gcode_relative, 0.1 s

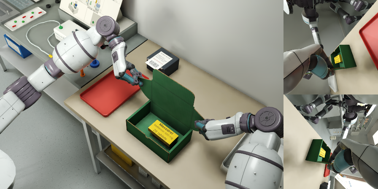R 847 -209 175, 37 67 -64, -88 48 0, 0, tips 21 46 154, 24 70 155, 9 54 93. L 843 107 175, 38 -67 -64, 87 50 0, 0, tips 21 -45 153, 25 -63 155, 8 -54 91. Base. Camera 223 -467 1083, 48 44 -76, 67 -74 0

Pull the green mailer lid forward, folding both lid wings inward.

T1 M100 (thumb) 0.4 3.1 -0.5
T2 M100 (thumb) 0.2 -3.6 -1.4
T2 M100 (index) 0.3 2.3 -1.0
T2 M100 (middle) 0.1 -0.1 -2.1
